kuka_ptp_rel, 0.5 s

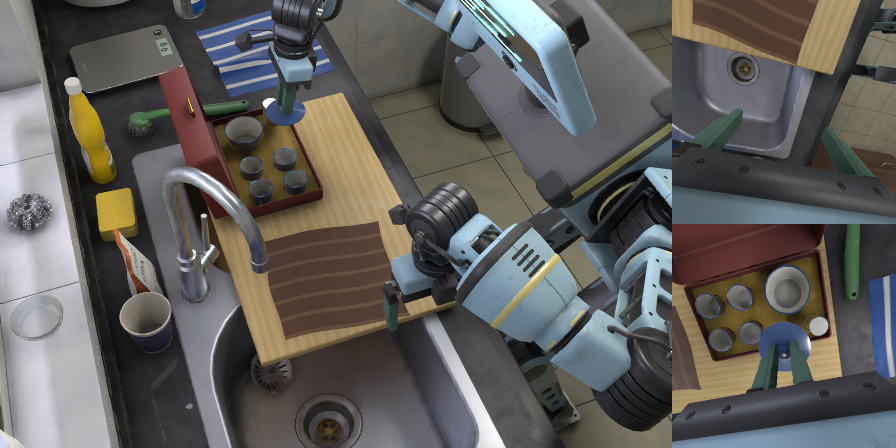R joints 149 54 -92 107 -80 97 -127, 521 -278 122, 16 0 -99, 1 -100 0, 17. L joints 152 52 -89 111 113 -105 -28, 456 248 150, -1 0 -100, -100 -1 1, 110. Torso joints 257. Base. Camera 784 821 1141, -20 -60 -77, -95 33 -1

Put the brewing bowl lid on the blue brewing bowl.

R: PTP_REL {A1 -4.17, A2 -6.23, A3 -0.17, A4 -17.01, A5 -3.89, A6 -1.80, A7 -11.06}
R: GRIP(9.7)
L: PTP_REL {A1 0.02, A2 0.04, A3 0.01, A4 0.07, A5 0.02, A6 0.00, A7 0.03}
